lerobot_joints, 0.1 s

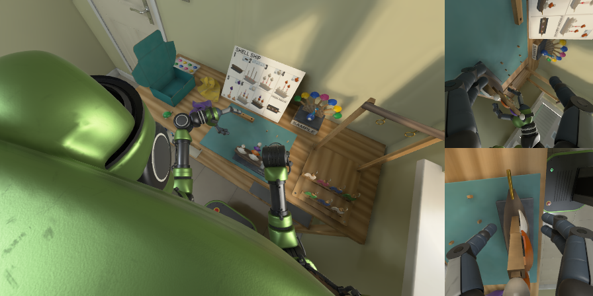R joints -39 0 116 -23 -83 -146, 432 6 878, 0 0 -100, -100 -1 0, 74, tips 0 -46 145, 12 45 147, -12 45 147. L joints 35 -12 116 89 -71 117, 493 245 961, 56 -60 -57, 59 -20 78, 104, tips 0 61 146, 12 -60 147, -12 -60 146. Torso joints 621. Base. Camera 84 35 1605, 37 24 -90, 55 -84 0
{"right_j1.pos": -38.7, "right_j2.pos": -0.5, "right_j3.pos": 116.2, "right_j4.pos": -23.3, "right_j5.pos": -83.0, "right_j6.pos": -145.9, "right_grip.pos": 59, "right_thumb_x.pos": 0.0, "right_thumb_y.pos": -46.3, "right_thumb_z.pos": 145.5, "right_index_x.pos": 11.5, "right_index_y.pos": 45.2, "right_index_z.pos": 146.6, "right_middle_x.pos": -11.5, "right_middle_y.pos": 45.1, "right_middle_z.pos": 146.7, "left_j1.pos": 35.1, "left_j2.pos": -12.2, "left_j3.pos": 116.1, "left_j4.pos": 89.2, "left_j5.pos": -70.7, "left_j6.pos": 117.4, "left_grip.pos": 83, "left_thumb_x.pos": 0.0, "left_thumb_y.pos": 61.3, "left_thumb_z.pos": 145.7, "left_index_x.pos": 11.5, "left_index_y.pos": -60.4, "left_index_z.pos": 146.5, "left_middle_x.pos": -11.5, "left_middle_y.pos": -60.2, "left_middle_z.pos": 146.5, "t1.pos": 620.6, "forward.pos": 0.0, "left.pos": 0.0, "turn_left.pos": 0.0}

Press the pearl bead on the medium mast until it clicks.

{"right_j1.pos": -38.2, "right_j2.pos": -0.6, "right_j3.pos": 114.0, "right_j4.pos": -23.2, "right_j5.pos": -80.7, "right_j6.pos": -145.3, "right_grip.pos": 59, "right_thumb_x.pos": 0.0, "right_thumb_y.pos": -46.8, "right_thumb_z.pos": 145.4, "right_index_x.pos": 11.5, "right_index_y.pos": 45.3, "right_index_z.pos": 146.5, "right_middle_x.pos": -11.5, "right_middle_y.pos": 45.4, "right_middle_z.pos": 146.7, "left_j1.pos": 35.0, "left_j2.pos": -12.1, "left_j3.pos": 116.0, "left_j4.pos": 89.2, "left_j5.pos": -70.6, "left_j6.pos": 117.4, "left_grip.pos": 83, "left_thumb_x.pos": 0.0, "left_thumb_y.pos": 61.5, "left_thumb_z.pos": 145.7, "left_index_x.pos": 11.5, "left_index_y.pos": -60.1, "left_index_z.pos": 147.1, "left_middle_x.pos": -11.5, "left_middle_y.pos": -60.8, "left_middle_z.pos": 147.1, "t1.pos": 620.5, "forward.pos": 0.0, "left.pos": 0.0, "turn_left.pos": 0.0}
